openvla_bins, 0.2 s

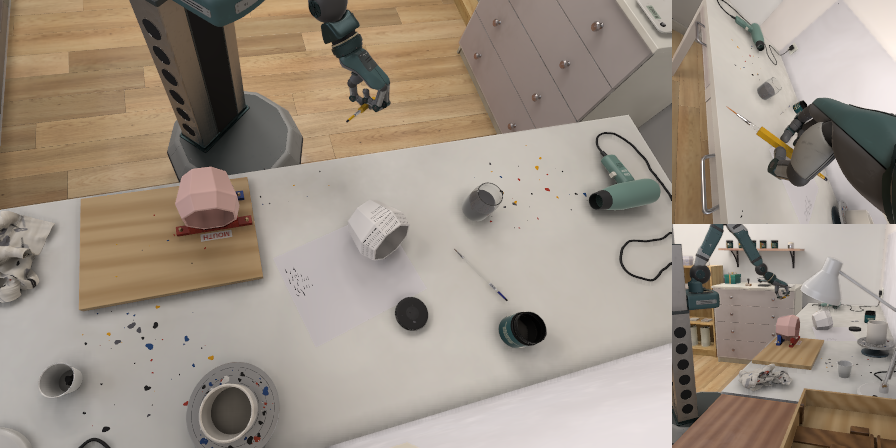R 71 -262 899, -8 61 79, 84 46 -27, 3, tips 18 31 106, 19 55 108, 6 42 69. Base. Camera 891, 12 -39 -91

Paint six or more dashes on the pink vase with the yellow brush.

128 128 128 128 128 128 4 128 128 128 128 128 128 128 128 128 128 128 153
